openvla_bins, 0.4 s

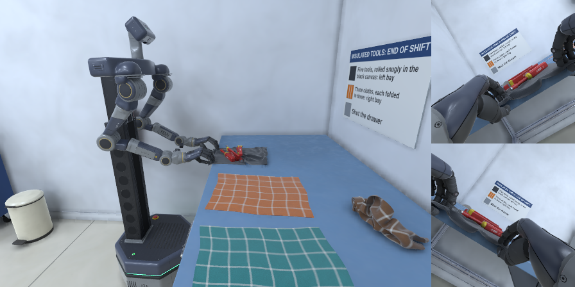R -27 96 1243, 81 54 24, 59 -77 -26, 8, tips 16 38 123, 21 59 124, 4 62 125, -13 60 122, -27 60 109. L -5 43 1408, 75 66 -5, -61 71 35, 14, tips 15 -34 124, 21 -63 125, 4 -63 125, -13 -60 122, -28 -62 109. Base. Camera 1282, -4 -95 -30

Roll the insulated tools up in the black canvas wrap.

128 124 127 128 125 137 0 129 133 126 128 125 127 128 125 127 129 127 128 128 127 128 127 124 127 129 126 133 8 129 122 126 128 132 128 128 131 127 128 133 128 128 132 128 128 128 128
